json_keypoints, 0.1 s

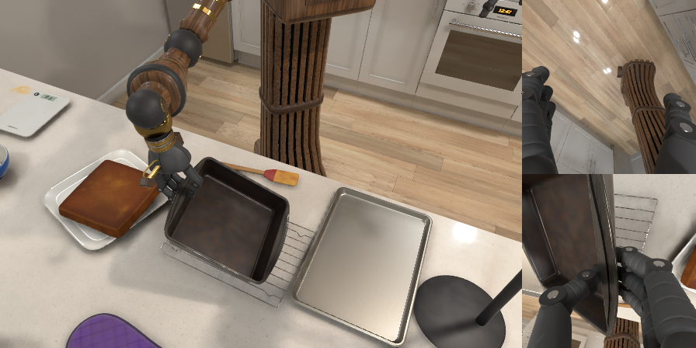R 593 -575 1105, 13 16 -98, -58 -79 -20, 0, tips 0 -12 144, 23 3 145, 0 3 145, -23 4 145. L 436 369 1322, 0 0 -100, 0 -100 0, 126, tips 0 76 145, 23 -74 147, 0 -74 147, -23 -74 147. Camera 1218 -609 1818, -64 22 -74, 33 94 0
{"right": {"points": [577.9, -594.4, 1222.7, 598.8, -567.5, 1107.2, 587.2, -583.3, 1103.2], "thumb": [0.0, -12.0, 144.2], "index": [23.0, 3.4, 144.7], "middle": [0.0, 3.5, 144.8], "ring": [-23.0, 3.5, 144.8]}, "left": {"points": [435.9, 369.4, 1441.5, 435.8, 296.4, 1321.5, 435.7, 442.5, 1321.6], "thumb": [0.0, 75.8, 144.9], "index": [23.0, -74.1, 146.5], "middle": [0.0, -74.1, 146.5], "ring": [-23.0, -74.1, 146.5]}}

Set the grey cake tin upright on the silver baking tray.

{"right": {"points": [589.9, -554.1, 1209.8, 616.7, -519.1, 1097.8, 605.0, -534.3, 1092.0], "thumb": [0.0, 18.0, 124.7], "index": [23.0, -9.9, 137.9], "middle": [0.0, -9.4, 138.5], "ring": [-23.0, -9.0, 138.6]}, "left": {"points": [435.2, 369.7, 1441.6, 435.2, 296.6, 1321.6, 435.2, 442.7, 1321.6]}}
